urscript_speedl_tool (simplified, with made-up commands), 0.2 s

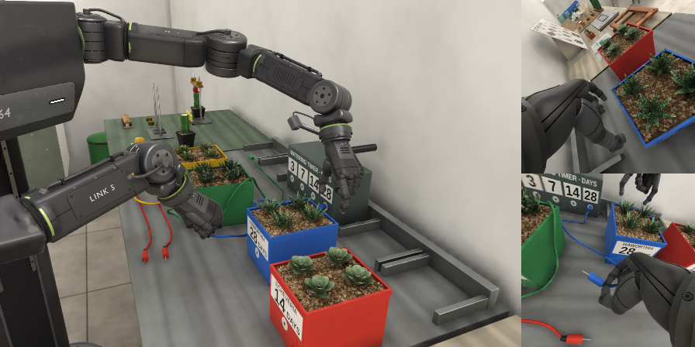R -112 412 693, -16 91 38, 98 19 -3, 0, tips 15 31 91, 16 45 92, 5 38 52, -9 36 46, -19 35 42. L 144 353 716, -12 99 6, -37 -10 92, 45, tips 12 0 101, 12 -79 102, 5 -37 63, -8 -34 56, -18 -33 51. Base. Camera 1300, 0 38 92, 100 -1 0

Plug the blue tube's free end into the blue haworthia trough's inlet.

right: speedl(in_tool([-0.024, 0.000, -0.047, -0.06, 0.05, 0.68]), a=5)
right: rq_move(255)
right: set_thumb([0.004, 0.004, -0.003])
right: set_index([0.001, 0.001, -0.003])
right: set_middle([0.000, 0.000, 0.000])
right: set_ring([0.000, 0.000, 0.000])
right: set_little([0.000, 0.000, 0.000])
left: speedl(in_tool([0.000, 0.000, 0.000, 0.00, 0.00, 0.00]), a=5)
left: rq_move(113)
left: set_thumb([0.000, 0.000, 0.000])
left: set_index([0.000, 0.000, 0.000])
left: set_middle([0.000, 0.000, 0.000])
left: set_ring([0.000, 0.000, 0.000])
left: set_little([0.000, 0.000, 0.000])
set_base([0.000, 0.000, 0.00])
